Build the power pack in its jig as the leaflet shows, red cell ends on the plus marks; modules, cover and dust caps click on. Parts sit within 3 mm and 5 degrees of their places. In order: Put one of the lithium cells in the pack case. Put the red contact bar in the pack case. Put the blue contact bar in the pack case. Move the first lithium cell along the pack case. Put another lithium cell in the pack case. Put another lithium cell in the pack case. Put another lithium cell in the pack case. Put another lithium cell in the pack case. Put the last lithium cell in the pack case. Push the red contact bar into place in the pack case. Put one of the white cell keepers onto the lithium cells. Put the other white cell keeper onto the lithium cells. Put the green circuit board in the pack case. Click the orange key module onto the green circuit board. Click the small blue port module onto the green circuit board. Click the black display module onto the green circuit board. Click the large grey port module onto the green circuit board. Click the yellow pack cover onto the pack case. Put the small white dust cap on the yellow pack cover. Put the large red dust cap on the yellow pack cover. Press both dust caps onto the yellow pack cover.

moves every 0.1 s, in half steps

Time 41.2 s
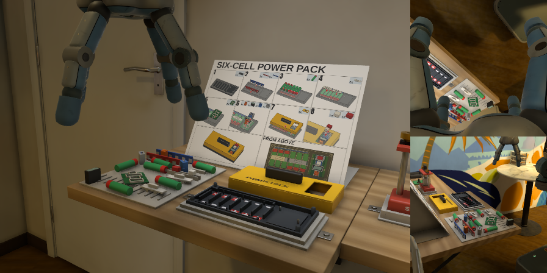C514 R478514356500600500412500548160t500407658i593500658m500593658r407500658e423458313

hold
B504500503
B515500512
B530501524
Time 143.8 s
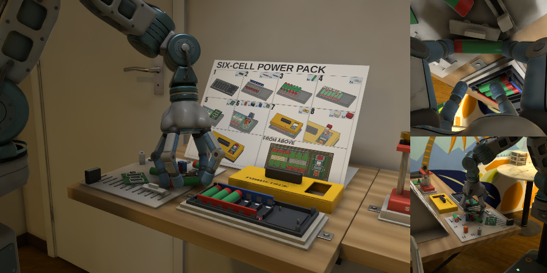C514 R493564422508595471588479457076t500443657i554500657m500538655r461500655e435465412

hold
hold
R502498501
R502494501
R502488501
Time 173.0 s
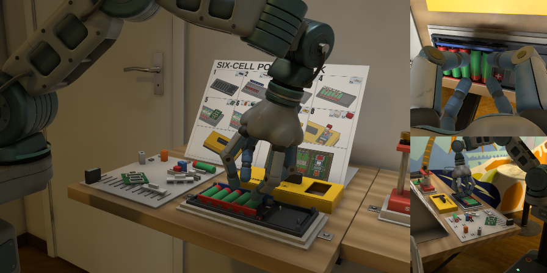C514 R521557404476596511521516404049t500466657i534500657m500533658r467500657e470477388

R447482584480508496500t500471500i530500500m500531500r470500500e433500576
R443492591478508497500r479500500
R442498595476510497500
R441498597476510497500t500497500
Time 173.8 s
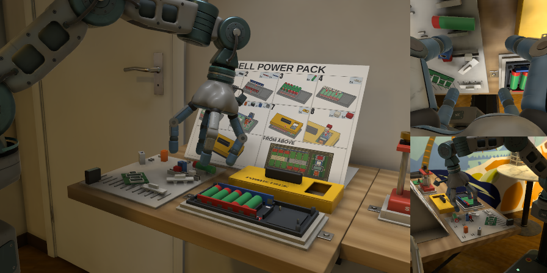C514 R499555439479597486509488401108t500436658i564500658m500564658r436500657e449478420

R468502549485504500500
R476500537490504499500
R486500519
R496500507
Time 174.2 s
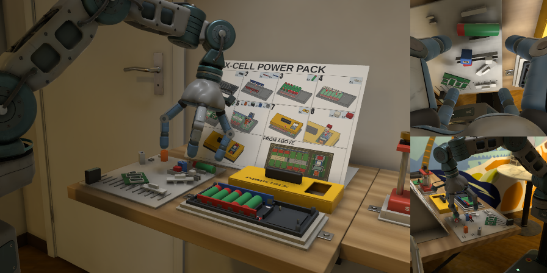C514 R493555448479595478505478403108t500436658i564500658m500564658r436500657e449477425

hold
hold
R502520501
R500540500
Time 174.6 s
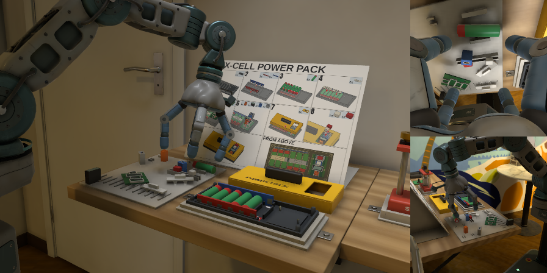C514 R493555448479595478505478402108t500436658i564500658m500564658r436500657e449479426

R499544502
R500532500i499500500r501500500
R502518501t500504500i494500500m500494500r507500500
R501508502500500500500i495500500m500496500r505500500
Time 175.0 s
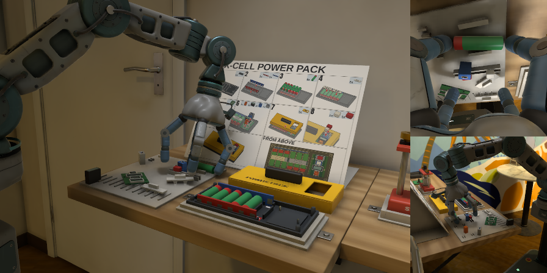C514 R493563448479595478505478403108t500436658i563500658m500564658r437500657e449483428

R503504503t500504500m500496500
Rt500504500i494500500m500495500r505500500
R504504501t500509499i487500499m500487499r513500499
R503504503t500514498i479500497m500480497r521500497
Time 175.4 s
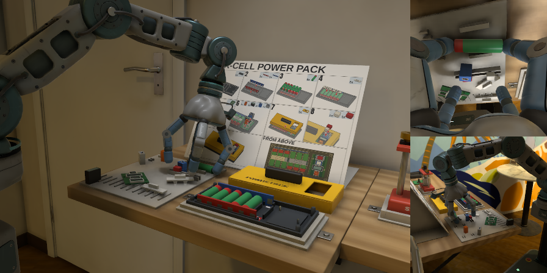C514 R494564449479595478506479402094t500442657i556500658m500555658r446500657e449484428

Rt500514498i479500496m500481496r519500496
Rt500508499i486500498m500494499r506500499
Rt500505500i491500499m500505501r495500501
Ri490500499
